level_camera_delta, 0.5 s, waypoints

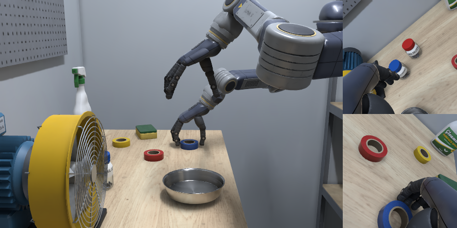R 59 375 1171, 1 100 1, -100 1 7, 66, tips 15 7 125, 21 88 126, 4 88 125, -13 87 121, -28 94 108. L 53 158 896, 0 100 0, 100 0 -6, 96, tips 15 12 123, 21 -106 124, 4 -106 125, -13 -107 122, -28 -104 102. Camera 396, 0 23 97, 100 1 0

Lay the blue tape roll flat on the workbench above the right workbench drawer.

R500501500500500500476t500508499i500491499m500492499r500489500l500485502 L500500500500500500500
